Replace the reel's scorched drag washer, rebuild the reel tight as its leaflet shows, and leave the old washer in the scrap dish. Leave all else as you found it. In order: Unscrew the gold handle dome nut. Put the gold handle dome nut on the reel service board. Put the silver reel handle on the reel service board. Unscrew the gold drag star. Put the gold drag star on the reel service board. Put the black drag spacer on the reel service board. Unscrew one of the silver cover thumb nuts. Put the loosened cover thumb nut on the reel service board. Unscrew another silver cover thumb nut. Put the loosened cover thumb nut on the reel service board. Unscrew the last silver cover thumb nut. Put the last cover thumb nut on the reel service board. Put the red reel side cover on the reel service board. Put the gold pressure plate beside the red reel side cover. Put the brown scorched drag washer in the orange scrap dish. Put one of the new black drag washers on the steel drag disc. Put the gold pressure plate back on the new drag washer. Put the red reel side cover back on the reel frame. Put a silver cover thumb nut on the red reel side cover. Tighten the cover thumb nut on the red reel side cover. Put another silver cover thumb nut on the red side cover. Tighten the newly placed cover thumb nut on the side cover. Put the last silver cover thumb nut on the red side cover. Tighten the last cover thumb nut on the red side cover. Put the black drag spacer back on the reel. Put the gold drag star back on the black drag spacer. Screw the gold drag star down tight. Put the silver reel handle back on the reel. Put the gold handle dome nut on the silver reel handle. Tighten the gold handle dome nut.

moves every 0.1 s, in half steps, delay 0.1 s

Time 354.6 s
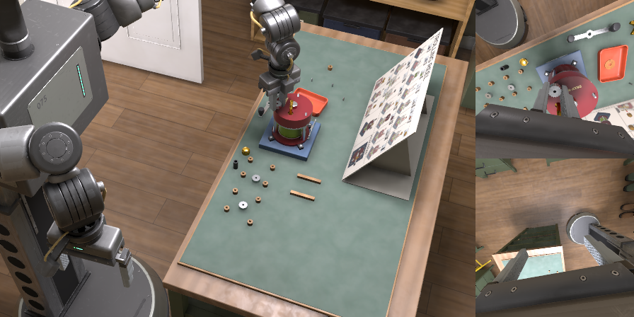C549 R442746389500600500403500526110e379674386 L531820571500600500587500549022e495726614

L500500500500630500500
L500500500500628500500
L500500500500628500500
L500500500500620500511
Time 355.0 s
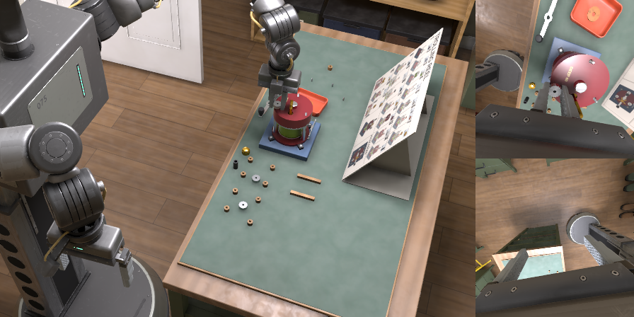C549 R442746389500600500403500526110e379674386 L531820571500600500588500453022e495725613

L500500500500580500500
hold
hold
hold
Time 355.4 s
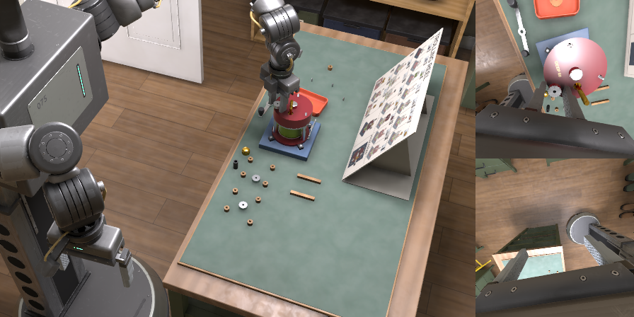C549 R442746389500600500403500526110e379674386 L531820571500600500567500426033e495724613

hold
L500500500500452500500
L500500500500402500500
L499500502500374500500
L499500502500374500500
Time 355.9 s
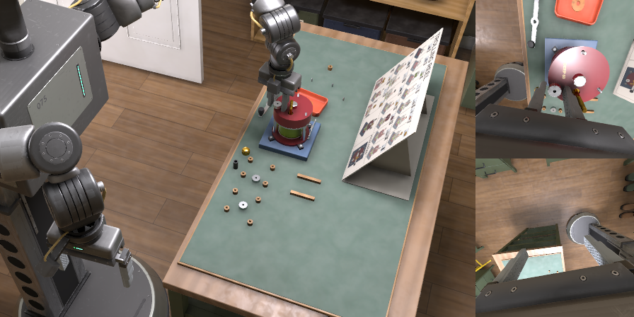C549 R442746389500600500403500526110e379674386 L531820571500600500595500470033e495726614

L500500500501374498500e500512504
L500500500501374498500
L498498499500372500500
L498500499500372500500e499512506
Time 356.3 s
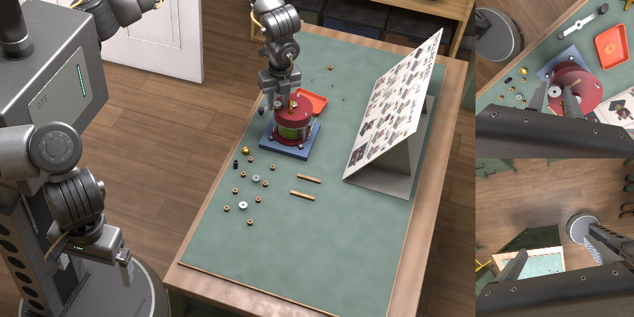C549 R442746389500600500403500526110e379674386 L531820572500600500590500544033e495728614

L500500500498372499500
L500500500500372500500
L500500500500374500500e500502500
L501500498500374500500e501488494
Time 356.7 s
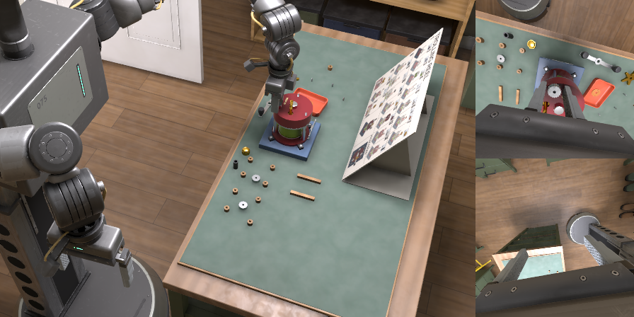C549 R442746389500600500403500526110e379674386 L531820572500600500513500599033e495731615

L500500500500372500500
L500498500500372500500
L499500502500372500500e500498500
L500500500500372500500
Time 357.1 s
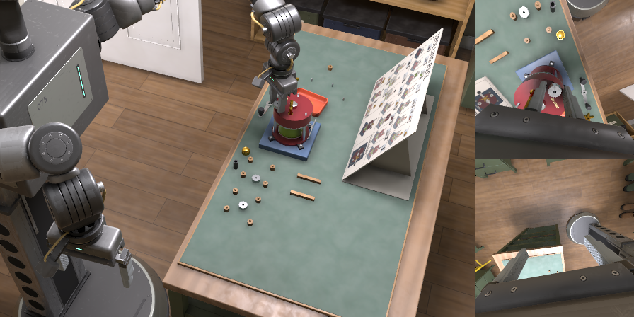C549 R442746389500600500403500526110e379674386 L531820571500600500440500580033e495731615

L500498500500374500500
L498500499500372500500e500502500
L500500500500372500500e499488497
L500500500500372500500
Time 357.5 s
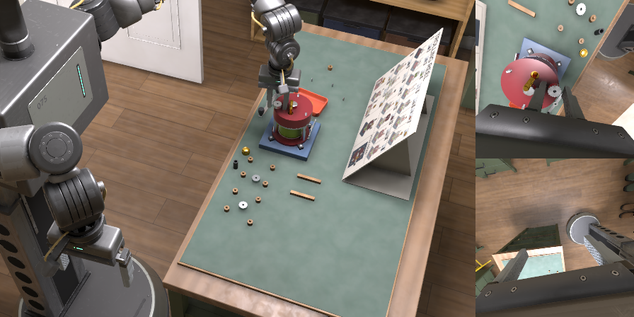C549 R442746389500600500403500526110e379674386 L531820572500600500400500494033e495730615

L500500500500372500500
L500500500500372500500e499498502
L500500500500372500500
L500498500500374500500e499498502
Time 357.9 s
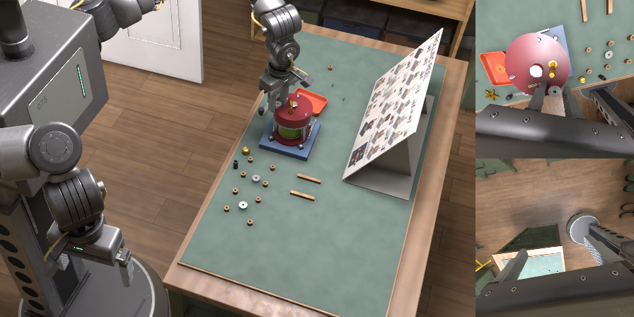C549 R442745389500600500403500526110e379674386 L531820572500600500432500426033e495731615

L497500501500372500500
L500500500498380499480
L500500500500420500500
hold
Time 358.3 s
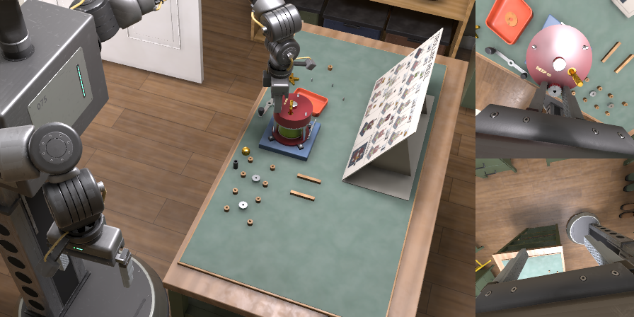C549 R442746389500600500403500526110e379674386 L531820571500600500513500401023e495733616

L500500500500494500500
hold
hold
L500500500500550500500e500488496
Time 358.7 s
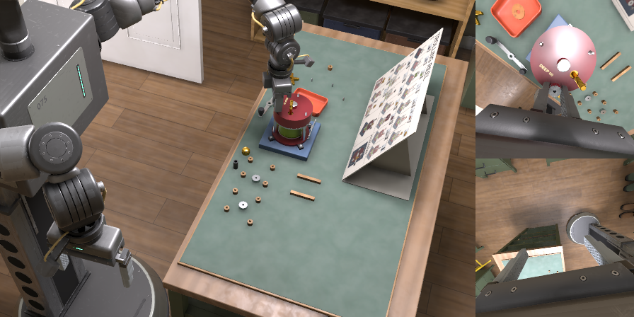C549 R442746389500600500403500526110e379674386 L531820571500600500516500401022e495733616

L500500500500598500500
L500500500500626500500
L500500500500628500500
L500500500500628500500e500482496
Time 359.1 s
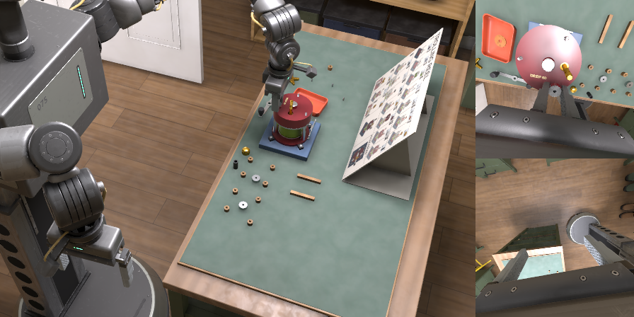C549 R442746389500600500403500526110e379674386 L531820572500600500454500411022e495731615

L500500500500626500500
L500500500500626500500
L500500500500626500500
L500500500500628500500e500484496
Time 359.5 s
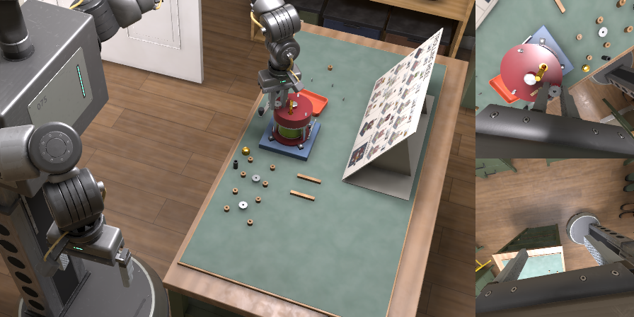C549 R442746389500600500403500526110e379674386 L531820572500600500402500478022e495728614

L498500499500628500500
L498500499500628500500
L498500499500628500500e500502500
L498500499500628500500
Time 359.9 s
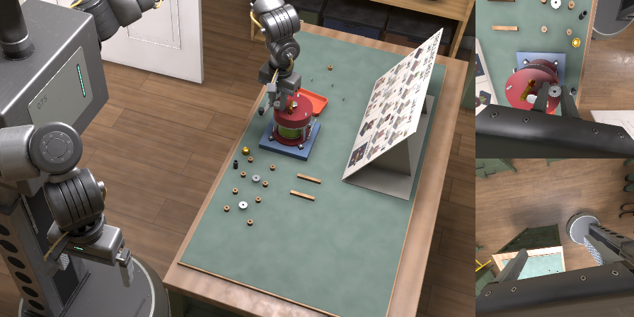C549 R442746389500600500403500526110e379674386 L531820572500600500421500561022e495726614

L498500499500626500500
L498500499500626500500e500500500
L498500499500626500500
L498500499500628500500
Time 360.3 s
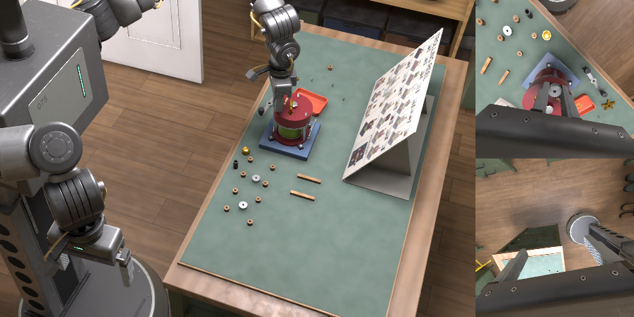C549 R442746389500600500403500526110e379674386 L531820571500600500507500600022e495726613

L497500501500628500500e499504502
L497500501500628500500
L497500501500628500500
L499500502501626498500e500506504
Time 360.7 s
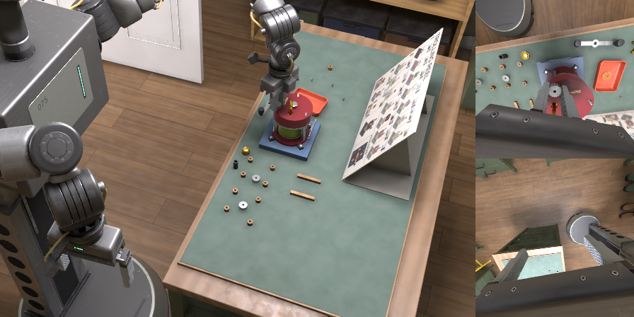C549 R442746389500600500403500526110e379674386 L531821571500600500575500566022e495726614

L499500502501628498500
L499500502500628500500
L499500502500628500500e500500500
L499500502500626500500
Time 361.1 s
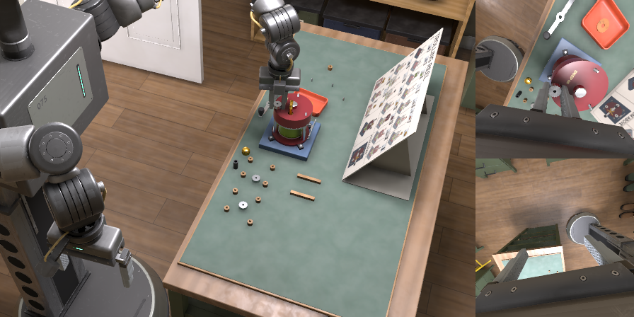C549 R442746389500600500404500526110e379674386 L531821571500600500597500474022e495726614

L499500502500618500510
L500500500500578500500
L500500500500534500500
hold
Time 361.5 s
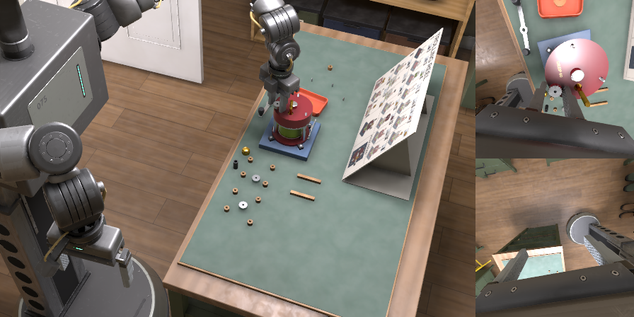C549 R442746389500600500403500526110e379674386 L531821571500600500568500426032e495725613

hold
hold
L500498500501452498500
L500498500501402498500
L499500502500376500500
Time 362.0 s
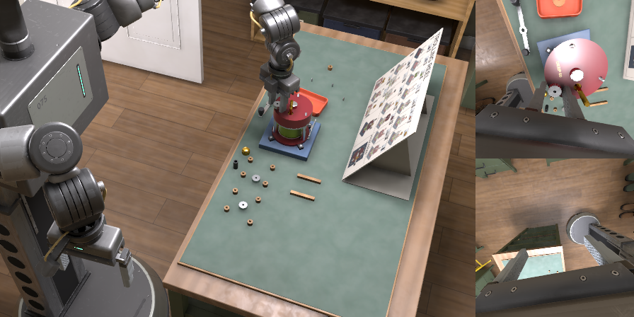C549 R442746389500600500403500526110e379674386 L531820571500600500575500434032e495726613

L500502500500372500500
L500500500500374500500e500512504
L500500500498372499500
L500500500498372499500
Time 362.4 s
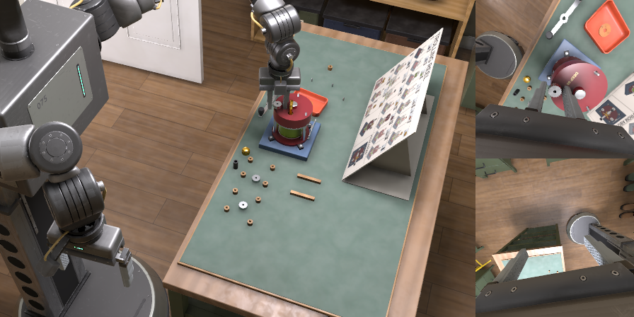C549 R442746389500600500403500526110e379674386 L531821572500600500597500524032e495730615

L500500500500372500500e499512506
L500500500500372500500e501502498
L500500500500372500500e499490497
L498500499500372500500
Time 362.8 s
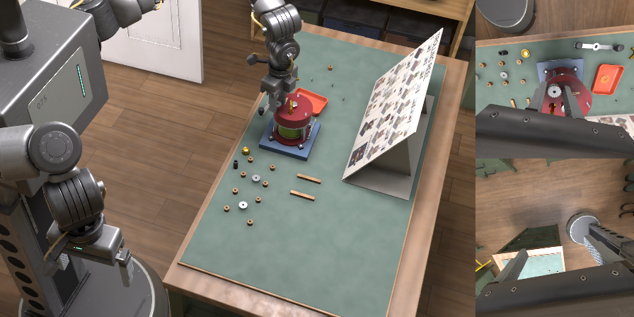C549 R442746389500600500403500526110e379674386 L531821572500600500553500585032e495731615

L498498499500372500500
L500498500500374500500e500500500
L500500500500372500500e501492498
L500500500500372500500
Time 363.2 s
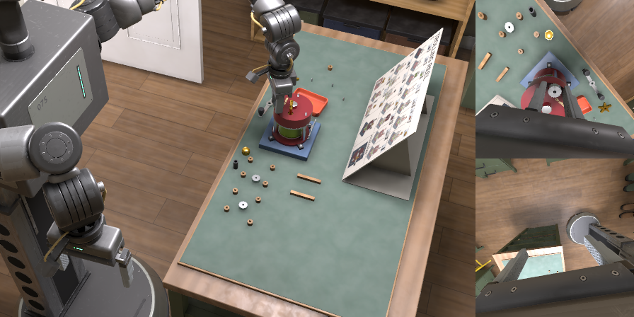C549 R442746389500600500403500526110e379674386 L531821572500600500468500595032e495731615

L500500500500372500500
L500500500500374500500e499498502
L500500500500374500500e500488496
L500500500500372500500
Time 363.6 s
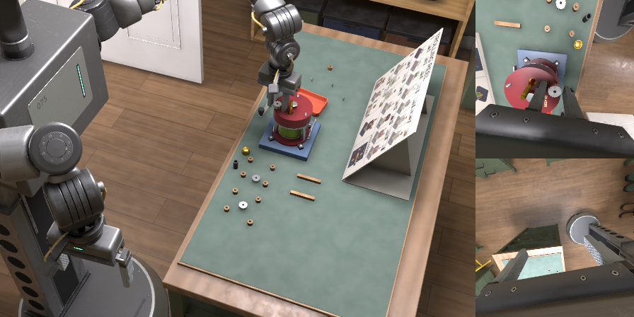C549 R442746389500600500403500526110e379674386 L531821572500600500403500526032e495730615

L498500499500372500500e499502502
L499500502500372500500e499498502
L500500500500372500500
L500500500500372500500
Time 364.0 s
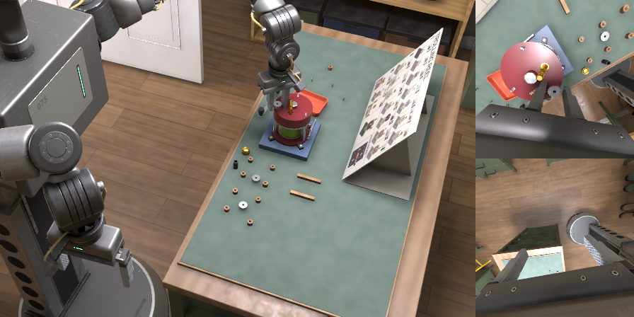C549 R442745389500600500403500526110e379674386 L531821571500600500413500451032e495731615

L500500500500372500500e499498502
L500500500500372500500e498488499
L500498500500380500481
L498498499500422500500
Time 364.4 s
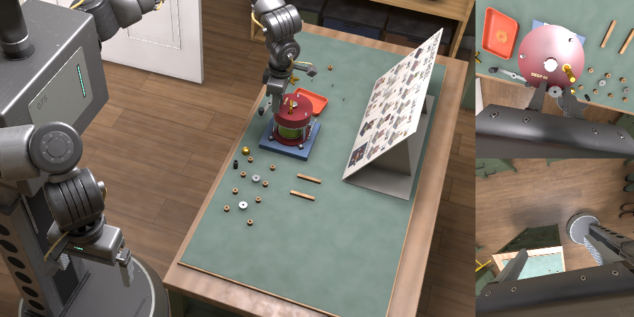C549 R442746389500600500403500526110e379674386 L531821572500600500482500402032e495730615

hold
L500500500500494500500
hold
hold
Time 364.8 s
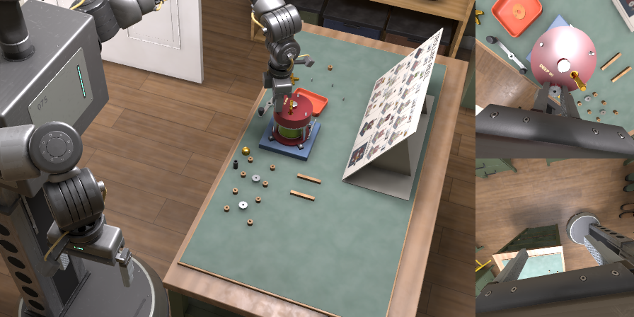C549 R442745389500600500403500526110e379674386 L531820571500600500517500401022e495731615

L500500500500550500500
L500500500500598500500e498486499
L500500500500626500500
L500500500500626500500
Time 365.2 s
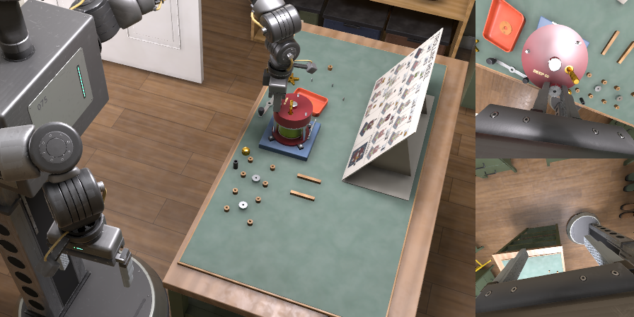C549 R442746389500600500403500526110e379674386 L531820571500600500475500403022e495730615

L500500500500628500500
L500500500500628500500e500484496
L500500500500628500500
L500500500500628500500
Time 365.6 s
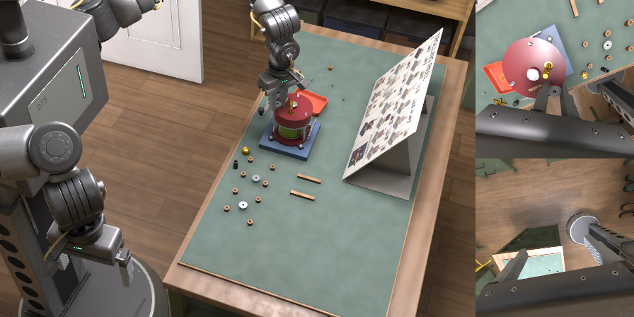C549 R442745389500600500403500526110e379674386 L531820571500600500410500457022e495728614

L500500500500628500500
L500500500500628500500
L500500500500628500500
L500500500502630501500e501500498
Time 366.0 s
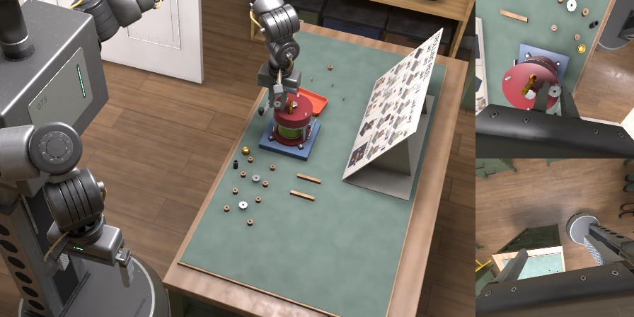C549 R442746389500600500403500526110e379674386 L531821571500600500409500542022e495726614

L500500500502630501500
L500500500502628501500
L500500500500628500500e500500500
L500500500500628500500e500508504
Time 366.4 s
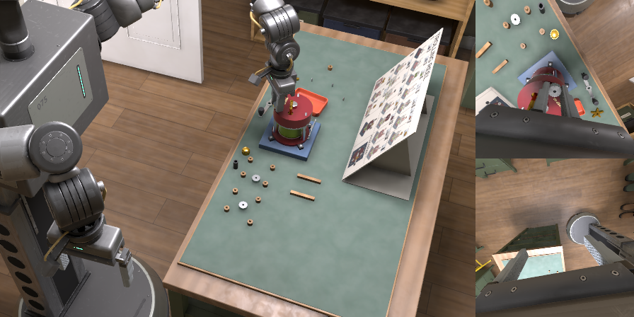C549 R442746389500600500403500526110e379674386 L531821571500600500475500597022e495725613

L500500500500626500500
L500500500500628500500
L500500500500630500500e500500500
L500500500500628500500
